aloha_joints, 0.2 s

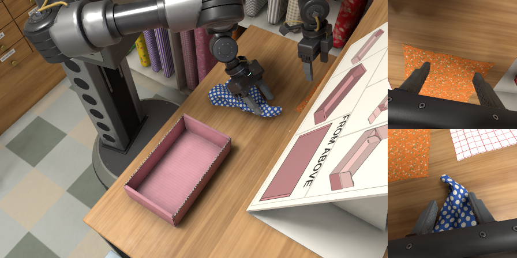R joints 105 -17 -132 110 -73 -29 52, 523 -46 31, 65 -15 -75, -22 -98 0, 57. L joints 102 10 -113 80 -63 2 -36, 639 97 78, 25 -5 -97, 28 96 2, 78. Torso joints 628. Base. Camera 647 -710 887, -27 49 -83, 92 38 -8
[1.776, 0.180, -1.976, 1.393, -1.107, 0.041, -0.625, 0.71, 1.835, -0.292, -2.306, 1.913, -1.279, -0.507, 0.905, 0.51, 0.628, 0.000, 0.000, 0.000]

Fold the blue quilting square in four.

[1.779, 0.181, -1.973, 1.395, -1.114, 0.052, -0.624, 0.71, 1.848, -0.289, -2.293, 1.928, -1.284, -0.495, 0.911, 0.56, 0.628, 0.000, 0.000, 0.000]
